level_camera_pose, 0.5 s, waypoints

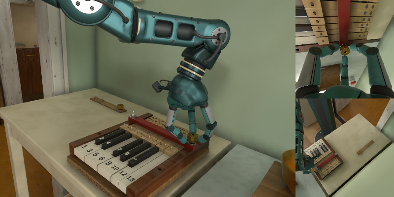R 129 266 501, 25 97 8, 92 -26 30, 34, tips 0 -25 152, 22 13 152, -22 13 152. Base. Camera 358, 2 33 94, 100 -6 0
R532566375525597508592474530034t500500500i500500500m500500500 B500500500

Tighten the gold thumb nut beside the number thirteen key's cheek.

R532566375505596526516474595034t500500501i499500500m500499500
